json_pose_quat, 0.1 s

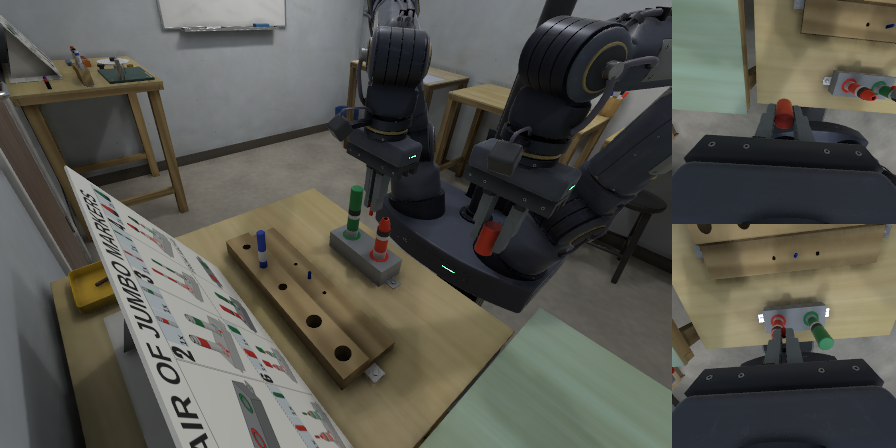R 418 -10 167, 0 0 -100, -1 -100 0, 5. L 385 176 197, 0 0 -100, -1 -100 0, 24. Base. Camera 789 292 468, -55 -58 -60, -76 65 7
{"right": {"position": [0.418, -0.010, 0.167], "rotation": [0.002, 1.000, -0.004, 0.001], "gripper": 0.005}, "left": {"position": [0.385, 0.176, 0.197], "rotation": [0.001, 1.000, -0.004, 0.001], "gripper": 0.024}, "base": [0.000, 0.000, 0.000]}

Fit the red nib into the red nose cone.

{"right": {"position": [0.400, 0.004, 0.171], "rotation": [0.002, 1.000, -0.004, 0.000], "gripper": 0.000}, "left": {"gripper": 0.000}}
